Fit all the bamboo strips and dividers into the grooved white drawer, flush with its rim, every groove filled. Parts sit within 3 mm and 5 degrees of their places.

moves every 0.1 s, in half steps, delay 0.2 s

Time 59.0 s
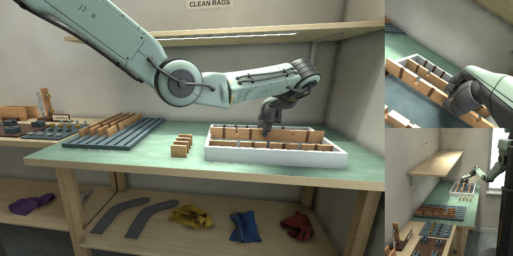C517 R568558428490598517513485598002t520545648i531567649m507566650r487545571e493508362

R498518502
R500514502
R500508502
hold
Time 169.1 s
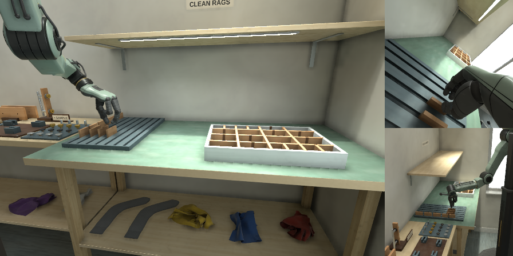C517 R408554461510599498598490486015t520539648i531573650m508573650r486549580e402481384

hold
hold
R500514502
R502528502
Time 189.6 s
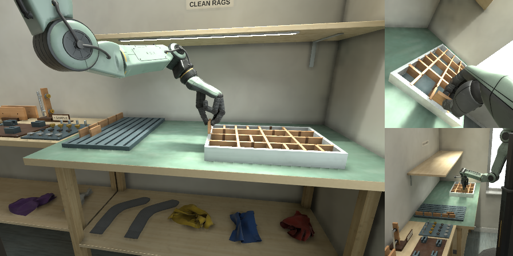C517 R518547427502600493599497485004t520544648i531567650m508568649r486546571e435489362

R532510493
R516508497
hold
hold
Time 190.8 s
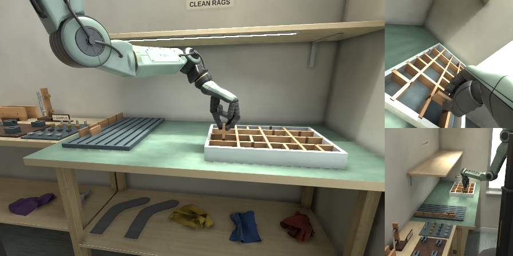C517 R529551425502600493598497482004t520544648i531567650m508568649r486546571e441487365

R500504502502500500500
R500504500506500500500
R498504496508500500500
R500504494510500498500
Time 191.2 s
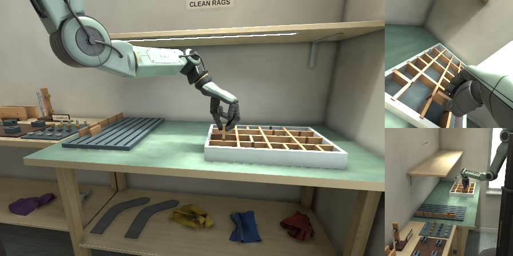C517 R529552425502600494598497482004t519545648i531567650m508568649r486546571e441487365

R500506494510500498500
hold
R500502500
hold
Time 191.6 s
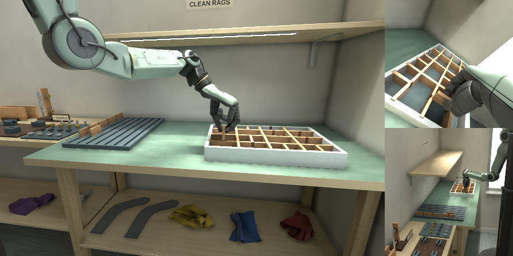C517 R529553424502600501598498482004t519545648i531567650m508568649r486546571e439488362

hold
R500510500
R500520498
R500526500
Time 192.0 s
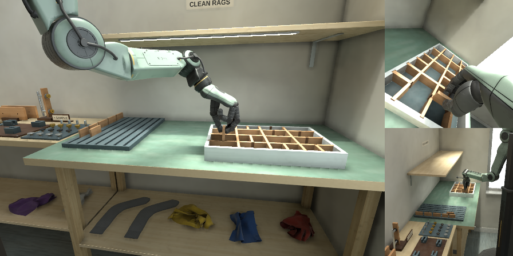C517 R529553424503600501598498482004t519545648i531567650m508568649r486546571e439488362

R500526500
R500524500
R500522500
R498518500
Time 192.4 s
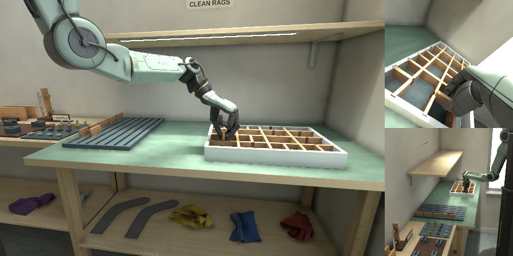C517 R529559424502600501598498482004t519545648i531567650m508568649r486546571e440488362

R498514500
hold
R500502500
hold
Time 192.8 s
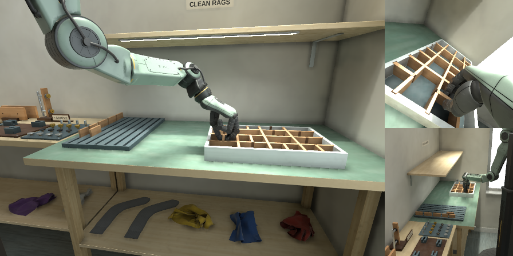C517 R529563424502600501598498482004t519545648i531567650m508568649r486546571e440488363

hold
Rt501507498i499496499m500497499
R500498500t499500500i500499500m500499500
Rt500499500i500501500m500501500
hold
R500498500t500500499i500501500m500501500
Rt500499500i500501500m500501500
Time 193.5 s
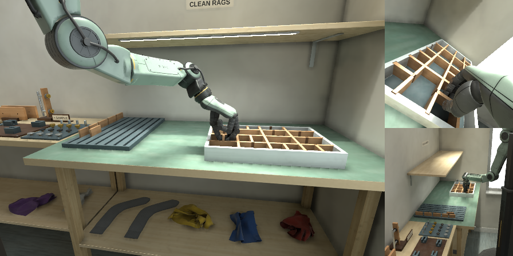C517 R529562424502600501598498482007t519543649i531568651m508569650r486546571e440488363

R500496500t500496500i500504500m500504500
R500488500
R500468500t500498500i500504500m500502500r500501503
R496450500r500501505
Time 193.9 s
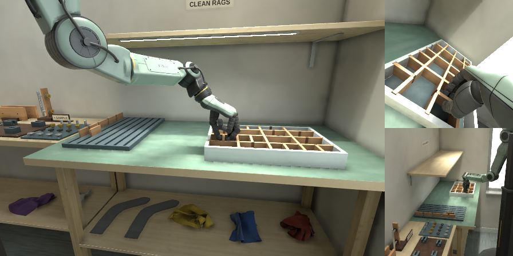C517 R529562424503600501598498482012t519540648i531571651m508572650r486546571e440488363

R474450507r500501506
R445462516i500500499r500502505
R417480523r500502504
R397494528
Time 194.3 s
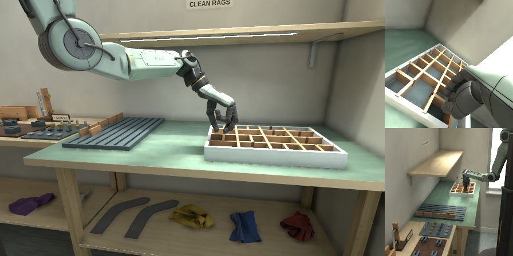C517 R525552425503600501598498482015t519539648i531574651m508573650r486547576e438488361

R385500532
R385502532500498502500m500501500
R385502532
R385502532
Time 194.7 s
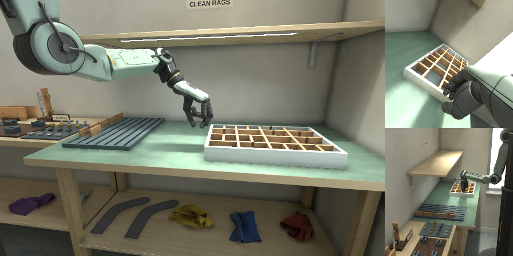C517 R502550432503600501598497482015t519539648i531574650m508573650r486548579e429490357

R385502532
R385502534500498504500
R383502534
R385500532
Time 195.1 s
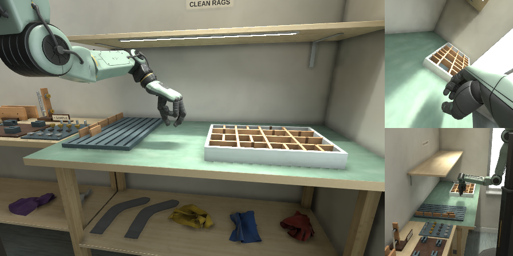C517 R476550439503600501599497483015t519539648i531574650m508574650r486548579e423491356

R385500532
R385502534498498504500
R383502534
R383500534
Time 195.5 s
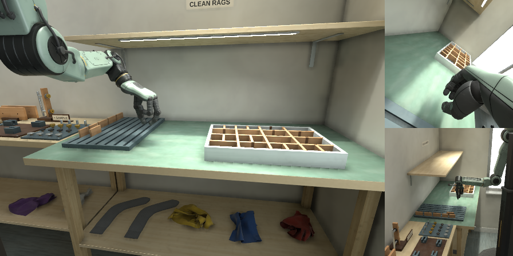C517 R451550446502600501599498484015t519539648i531574650m508574650r486548579e419491359

R383500534
R383500534
R385500532
R385502532500498504500
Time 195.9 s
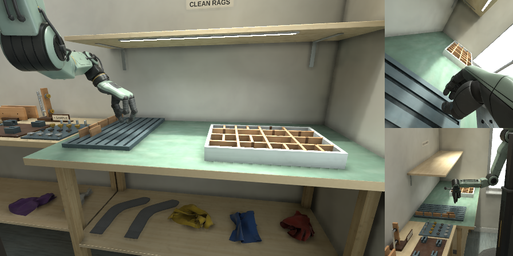C517 R425550453502600500599498484015t519539648i531574650m508574650r486548579e413488369

R391502532
R399500528
R415506523
R435512518498498502500
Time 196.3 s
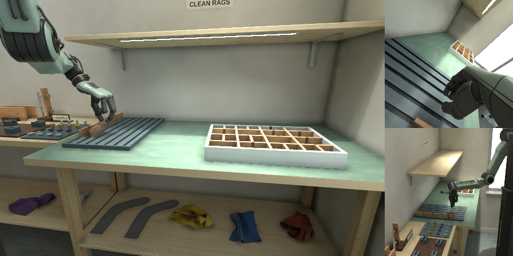C517 R400550460501600500599499485015t519539648i531574650m508574650r486548579e403483380

R464522511
R488526504
R500518500
hold
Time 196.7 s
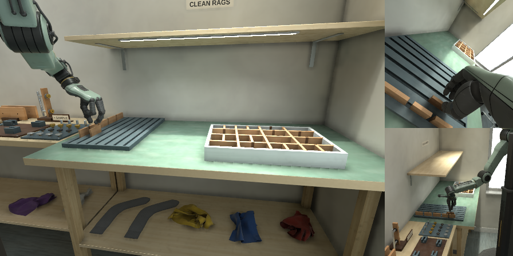C517 R388554464501600499599499486015t519539648i531574650m508574650r486548579e394476389

R500500500
hold
R500502500
R500514500
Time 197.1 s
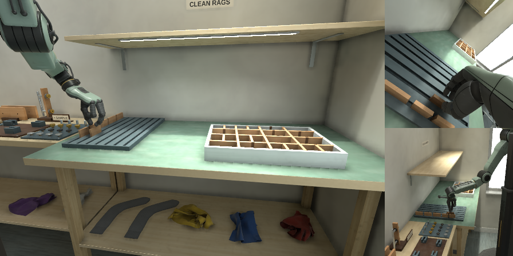C517 R388556464500600499599500486015t519539648i531574650m508574650r486548579e394476390

R500524500500502500500e494486512
R500526500e494484512
R500524500e496488508
R500516500
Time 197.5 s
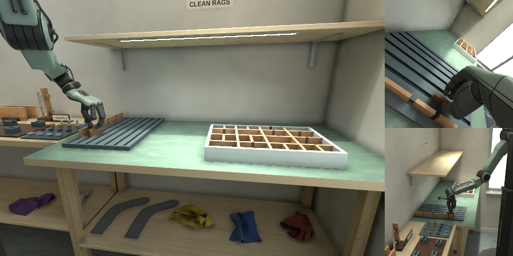C517 R388559464500600499599500485015t519539648i531574650m508574650r486548579e393474391

R500508500
R500504500
hold
hold
